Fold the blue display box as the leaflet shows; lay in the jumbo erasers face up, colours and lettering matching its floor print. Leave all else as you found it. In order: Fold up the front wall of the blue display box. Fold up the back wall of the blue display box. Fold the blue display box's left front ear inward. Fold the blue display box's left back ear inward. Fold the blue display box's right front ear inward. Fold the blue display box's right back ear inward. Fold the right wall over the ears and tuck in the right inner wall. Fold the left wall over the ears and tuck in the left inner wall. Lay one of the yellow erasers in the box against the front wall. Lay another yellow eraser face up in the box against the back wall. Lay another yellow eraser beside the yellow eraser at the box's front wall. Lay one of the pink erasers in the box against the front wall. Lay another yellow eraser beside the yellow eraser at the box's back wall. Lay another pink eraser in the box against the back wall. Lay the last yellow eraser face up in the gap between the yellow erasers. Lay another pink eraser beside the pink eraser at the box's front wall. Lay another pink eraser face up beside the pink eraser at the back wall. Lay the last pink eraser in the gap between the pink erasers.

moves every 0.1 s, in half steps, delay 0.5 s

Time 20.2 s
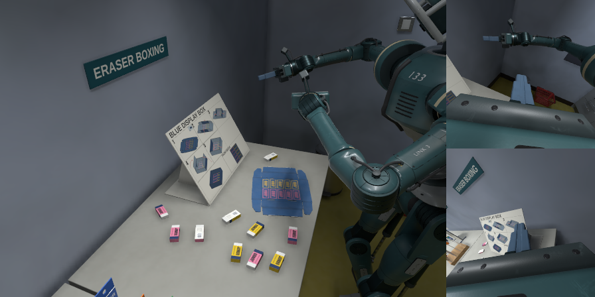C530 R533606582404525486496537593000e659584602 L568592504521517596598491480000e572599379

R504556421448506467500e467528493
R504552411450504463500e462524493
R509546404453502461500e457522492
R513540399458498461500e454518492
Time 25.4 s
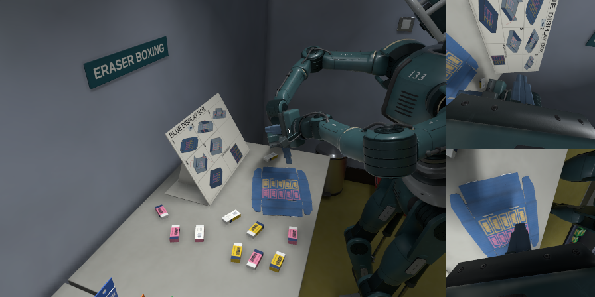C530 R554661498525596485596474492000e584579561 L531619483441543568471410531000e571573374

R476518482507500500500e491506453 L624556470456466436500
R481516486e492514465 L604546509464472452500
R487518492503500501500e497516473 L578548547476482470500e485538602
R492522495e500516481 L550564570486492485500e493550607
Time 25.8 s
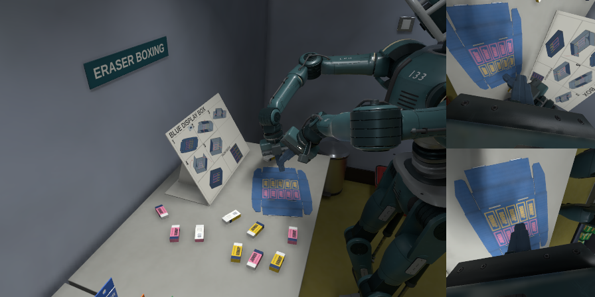C530 R547665493525596492596474490000e579582549 L546643474462584539420449531000e566566385

R495520496 L527574571
R499520498 L513568546
R498514501 L503550519503500501500
L500526504
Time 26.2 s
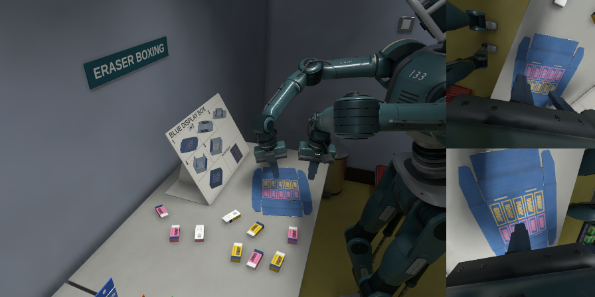C530 R541669488526597497596474489000e576586537 L572658471502600503401501514000e561570405

hold
hold
hold
R499500498 L498500501
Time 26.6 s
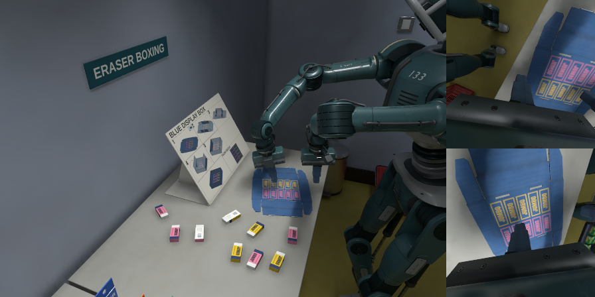C530 R540673488526597497596474488000e577589535 L578672483506600499401506512000e562581419

hold
hold
R499520498 L500520500
R498540497 L499538498
R501542497 L499538498
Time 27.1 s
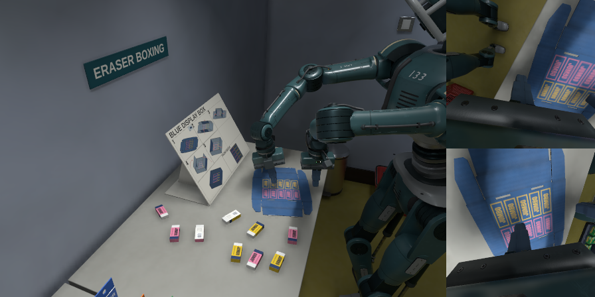C530 R540674488526597497596474489000e577589535 L578674483506600500401506512000e562582419

R500530500 L496526500
R502524499 L494514502
R502526499 L489512502
R502526499 L487512501
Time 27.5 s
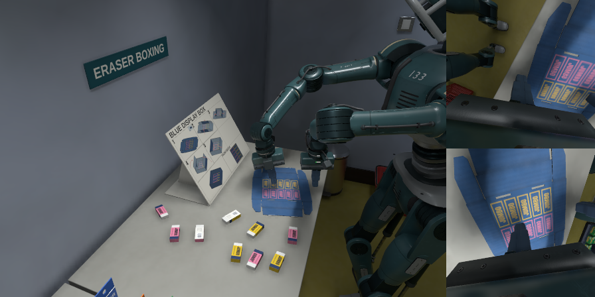C530 R540675488525597497596474489000e577590534 L577676483505600500401505512000e562583419

L485510503e500502504
R504526500 L484506501e499496503
L482502502
L487500501
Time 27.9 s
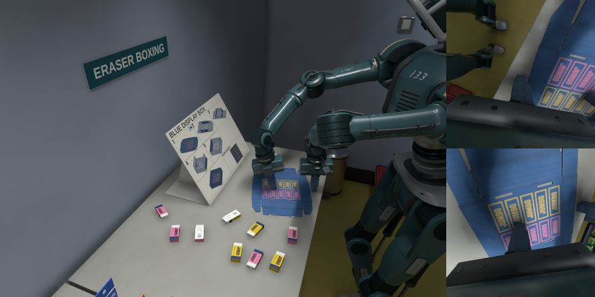C530 R540681487525597498596475488000e577595531 L577680483505600500401505512000e562586420

hold
hold
L491496501
L489492502
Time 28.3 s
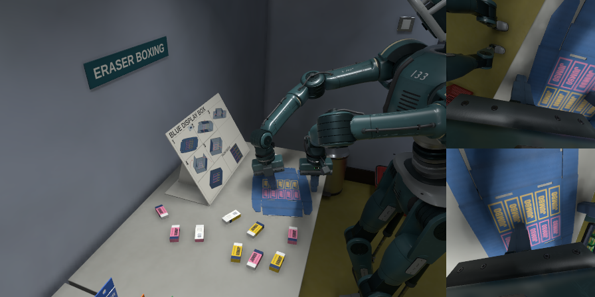C530 R540681487525597498596475488000e577595532 L576680483506600499401506512000e562586420

L489490502
L487488501
L485486503
L482484502
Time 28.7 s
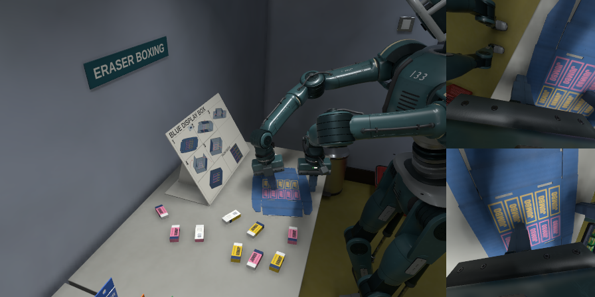C530 R540681487525597498596475488000e577595532 L576680483506600499401506512000e562586420

L482484502500500504500
L479484501503500508500
L474484505503500512500
L469486503502500518500
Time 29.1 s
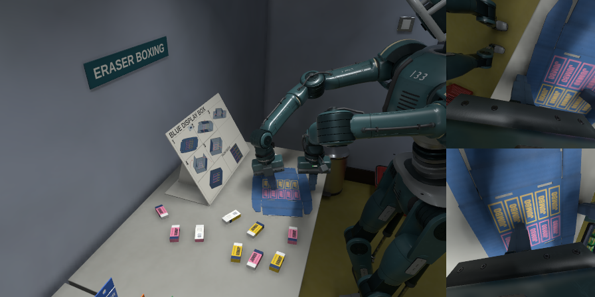C530 R540681487525597498596475488000e577595532 L575678483506600499401506512000e562585420

L464490504501500521500
L460496504501498521500
L462504503503500519500
L467508505503500515500e501492509
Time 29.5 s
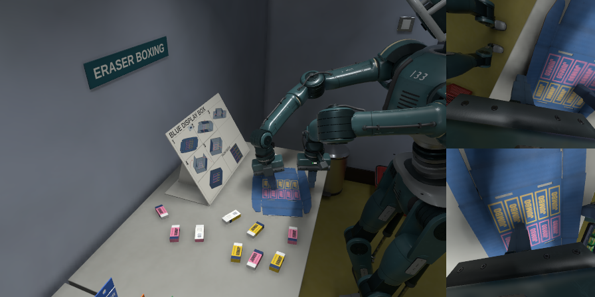C530 R540681487525597498596475488000e577595532 L573675483503600500401503512000e562582419

L473510503503500512500e501494509
L478510502502500511500
L491500501500500507500
R502522499 L500486500500500504500
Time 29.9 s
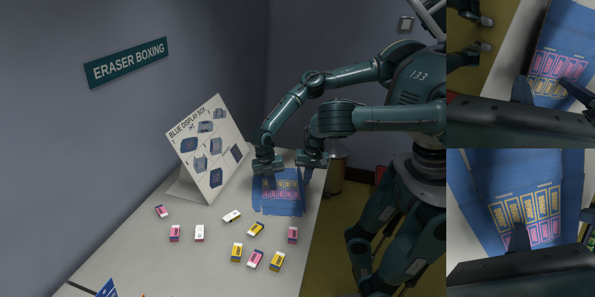C530 R540681487525597498596475488000e577595532 L567673484488599502401488512000e562579420

R502502499 L500476500500500504500
R496480500498500501500e497478509 L491476501500500504500
R471470502500500512500 L473488503502500506500
R441470508503500527500 L460500504500500507500
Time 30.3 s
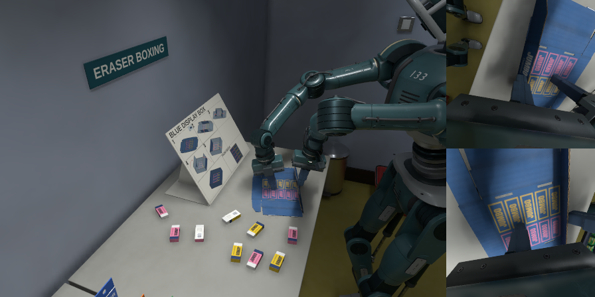C530 R540681487525597498596475488000e577595532 L564674485481598503403481512000e562578422

R423484510505500533500 L467518505500500504500
R412494512505500537500 L482530502
R420498509504500536500 L494524499
R436498508504500528500e499492487
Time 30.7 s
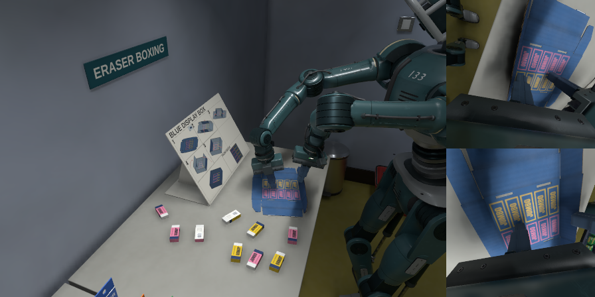C530 R537677488522598498597478488000e577591533 L561670485477597503403477512000e562575421

R466498506501500516500 L501502502
R487500501
hold
R502502499
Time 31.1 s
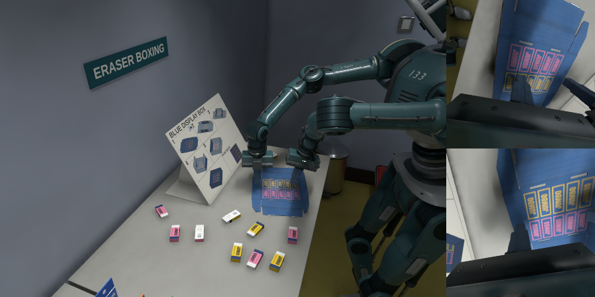C530 R520675489497600501599504488000e576589531 L557674485475597504404475511000e562578422

L500500500
hold
R500500500
hold
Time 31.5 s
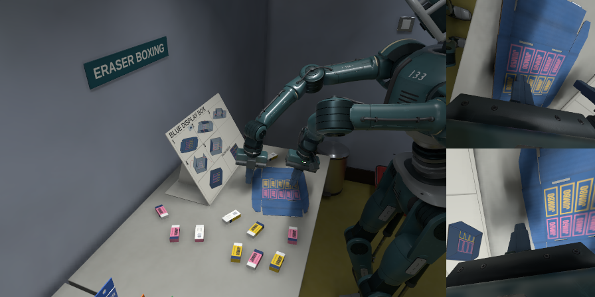C530 R515675490490599501599511488000e576588530 L557674485475597504404475511000e562578422

R500504500 L500504500
R500520500500502500500 L500520500
R499538503 L500536500
R499538503 L498534501
R503526501 L497526499e502510511
R507512500 L497522499e502508511
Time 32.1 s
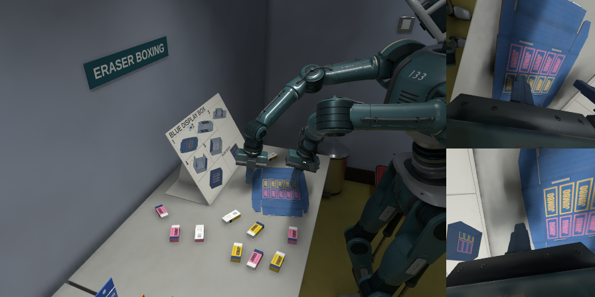C530 R515675490490599501599511488000e576588530 L557674485475597504404475511000e562578422

R512510500 L497526499e503516508
R513510499 L496528498e502520503
R512510497501500497500
R509504499
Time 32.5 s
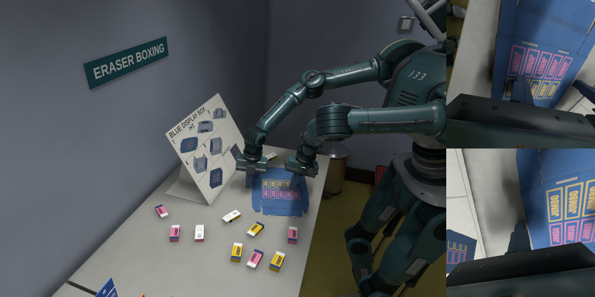C530 R515681491490599501599510488000e577593528 L556680486475597504404475511000e562582423

R506500498 L496528498500500500500
hold
R504500500
hold
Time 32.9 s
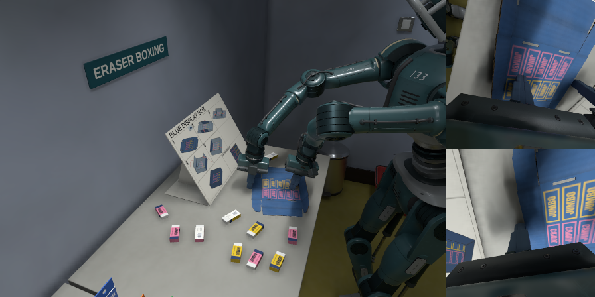C530 R517681490488599502598512488000e577592529 L556680486475597504404474511000e562582424

hold
R506500498
R506494498
R506492498
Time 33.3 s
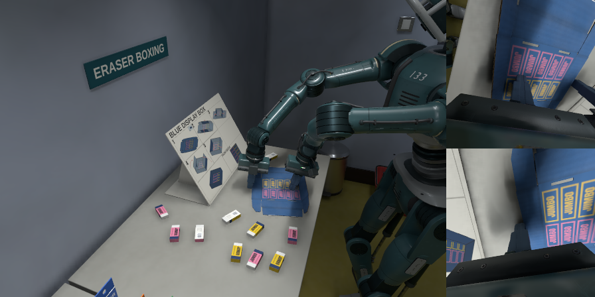C530 R517681490488599502599512488000e577592529 L556680486474597504404474511000e562582424

R509490499
R509490499
R511488498500500496500
R513488499498500489500
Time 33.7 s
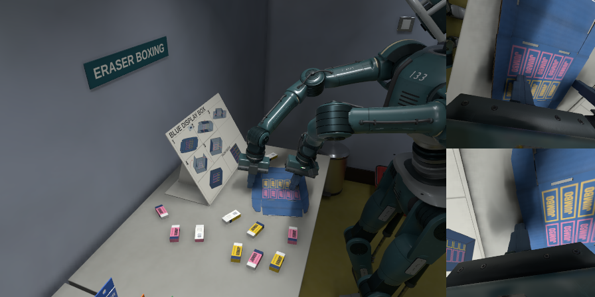C530 R517680490488599502598512488000e576591530 L556680486474597504404474511000e562582424

R518490498498500482500
R519492497498500478500
R524492496498500478500
R528496496498500478500e501496490
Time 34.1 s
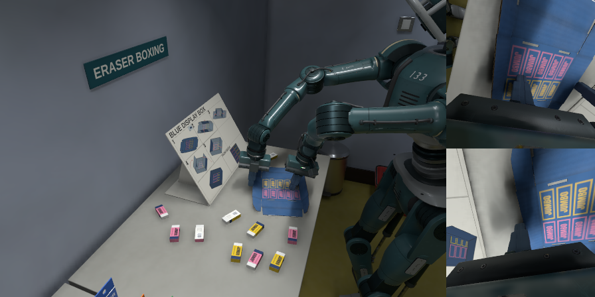C530 R518678490488599502599512488000e576590531 L556680486474597504404474511000e562582424

R533502495498500478500e498504489
R531508497497500481500e500512496
R528514496496500483500e501514497
R524520496497500485500
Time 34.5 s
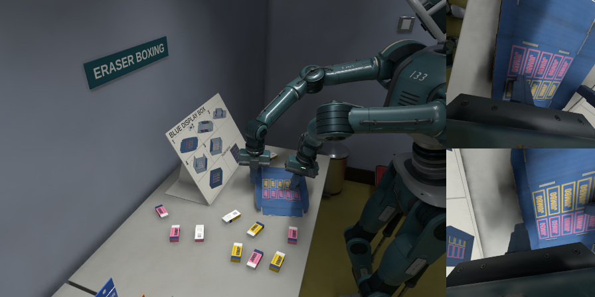C530 R521674490500600500599500487000e576589531 L556680486474597504404474511000e562582424

R518518498499498487500
R506502498499498491500
R496486500498500494500 L497524499
R496476500498500494500 L497500499
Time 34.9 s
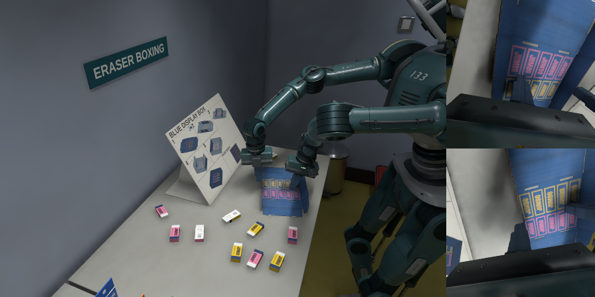C530 R526672489512599499598488487000e576589530 L556680486474597504404474511000e562582424

R502478503500500496540 L499472498500500500522
R519484519502500503540 L501442494500498500500
R537490535503502512540 L510428486499498498500
R551494553502502518540e513452604 L527452461498500489500
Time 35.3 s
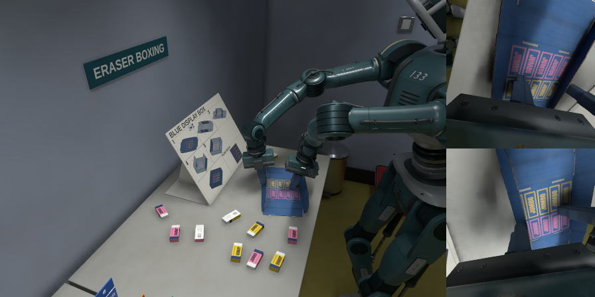C530 R529673489520598498597480488000e576591528 L556680486474597504404474511000e562582424

R561496561503500519540e523444602 L540484433497500481500e497472440
R561500558503500519540 L552498414498500475500
R560508552502500518540 L560500401497500473500
R546522537501498513540 L557506411496500476500
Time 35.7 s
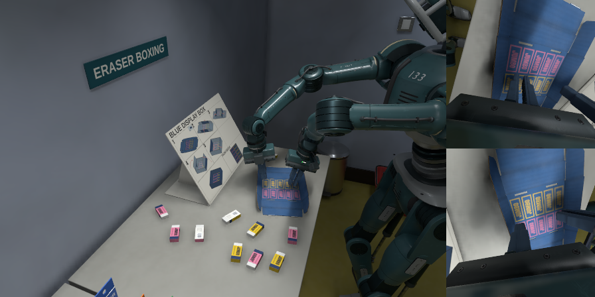C530 R533670493517598499598483488000e576586538 L557670484475597503404475511017e561575420

R521536517500498504540 L540512436498500482500
R506536506500500500540 L521514463498500489500
R501520502502500499537 L507510486
R500504500500500500500
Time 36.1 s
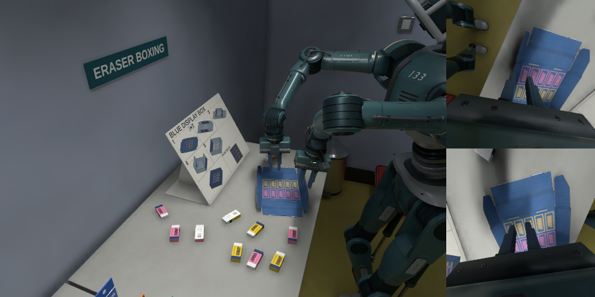C530 R546670505502600500599498487029e582576558 L568667467491600501401491511022e561571404

hold
hold
hold
hold
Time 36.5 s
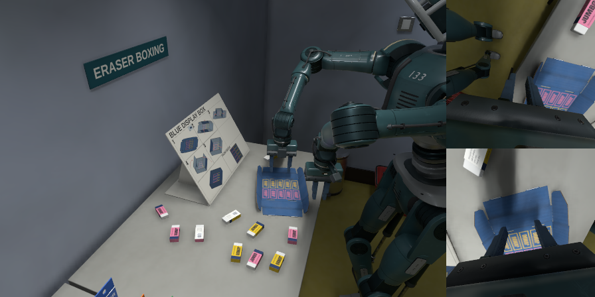C530 R549675508500600500599500487061e583578560 L573669457500600501401500511022e563572396

R502516499 L500514500
R502532499 L501528497e499530498
R502534499 L501534497e502542492
R500526500 L496530498500502500518e501532494
R502522499 L475518497
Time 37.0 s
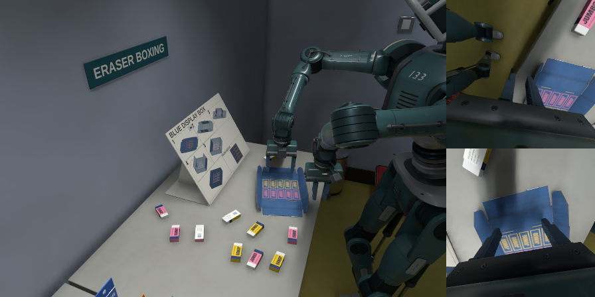C530 R549675508500600500599500488084e583579560 L574669457500600500401500511022e563572396

R500524500 L456506498500500500533
R500526500 L452500507
L460502519500500500519
L469502532
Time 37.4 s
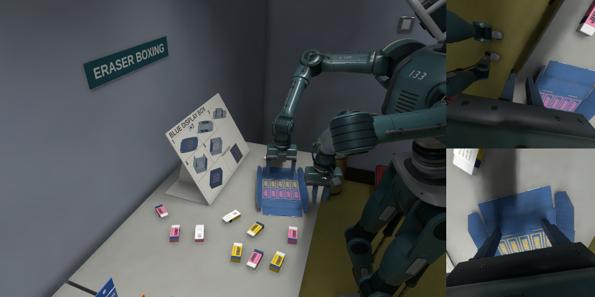C530 R549681507500600500599500488084e583582558 L574675457500600500401500511022e563579395

L475502542
L484500546
L494500547500500500494
L499502543
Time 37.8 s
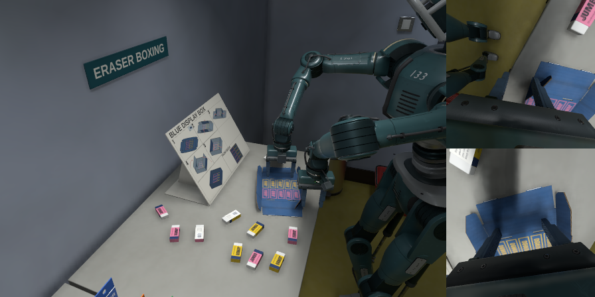C530 R549681507500600501599500488084e583583558 L566676458500600500401500512057e562579396

L501502538500500500472
L501502531e499500524
L501502523502500499460e499498524
L498500516e500500514
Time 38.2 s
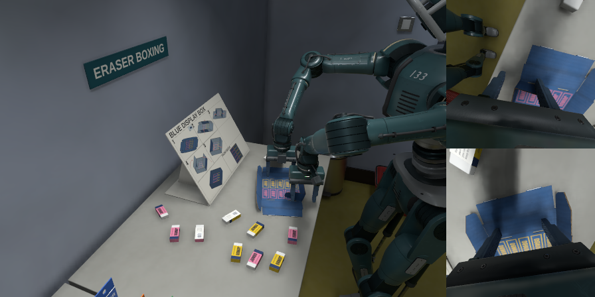C530 R549681507500600501599500488084e583583558 L562676465500600500401500512062e562581402

L498500508
hold
hold
L500502500499500498500
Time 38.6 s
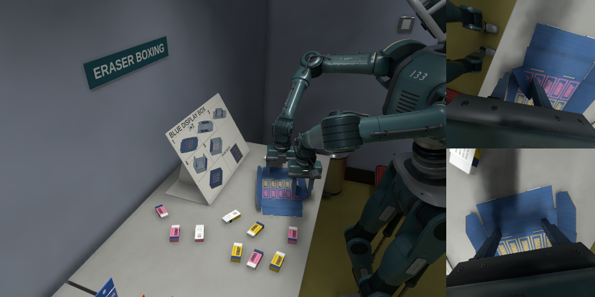C530 R549681507500600501599500488084e582583558 L563676474500600500401500512034e561582410

L501502497499500498530
L503502491
L505500482499500498540
L496492476
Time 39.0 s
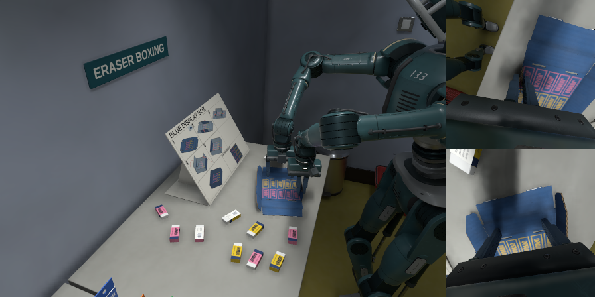C530 R549681507500600501599500488084e582583558 L563676476499600501401499512008e561582411

L492482477
L490464485
L490450495
L465454497
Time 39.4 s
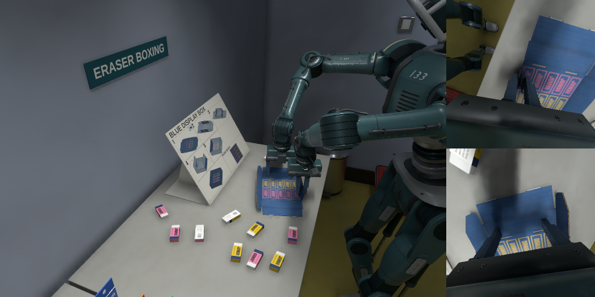C530 R549681507500600501599500488084e582583558 L563676474500600500401500512024e561582410

L435468492499500498472e502480484
L404486488e500496493
L387498487e501510502
L381504486e501520509
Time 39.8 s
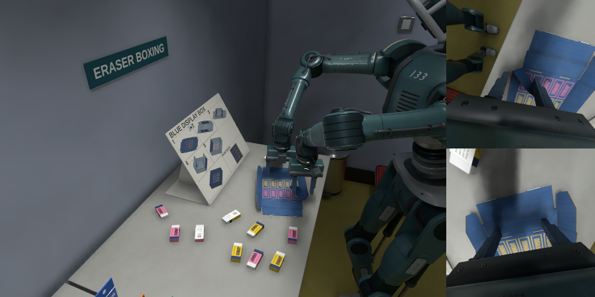C530 R549681507500600501599500488084e582583558 L562670470500600500401500512050e561577405

Re498510494 L383506488e498524518
L383504488e499526532
L390510488e502532539
L421530492e503540541
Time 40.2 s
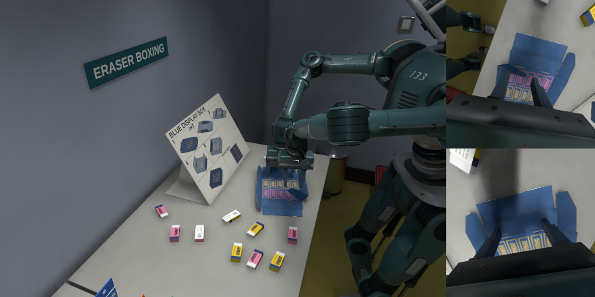C530 R549681507500600501599500488084e582583558 L547663468500600500401500512035e561575403

L455550496e505540537
L480558499
L493552500
L497534502
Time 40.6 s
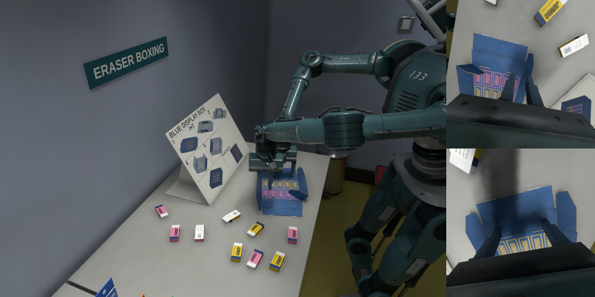C530 R549681507500600501599500488084e582582557 L525664466501600500401501512022e561580407

hold
hold
L497502499
hold
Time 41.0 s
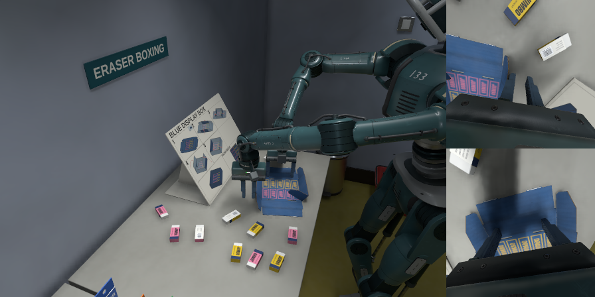C530 R549681507500600501599500488084e582582557 L514674464501600500401501512022e562590416

hold
L496504500
L494504499
hold
hold
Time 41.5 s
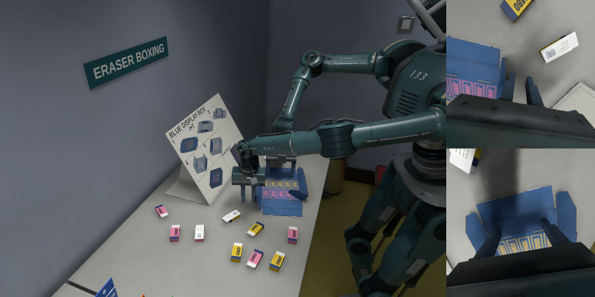C530 R549681507500600501599500488084e582582557 L514676464500600500401500512022e563591416

L519504492500500500518
L542504487500500500536
L543504493
L536504508502500499531
L532504524e498488501
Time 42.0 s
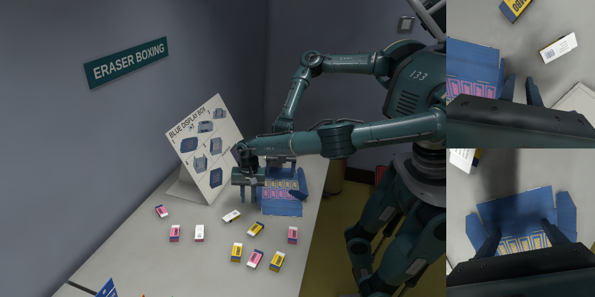C530 R549681507500600501599500488084e582582557 L513676464500600500401500512022e563591417

L530502535
L522502545
L512502547499500498494
L506504542
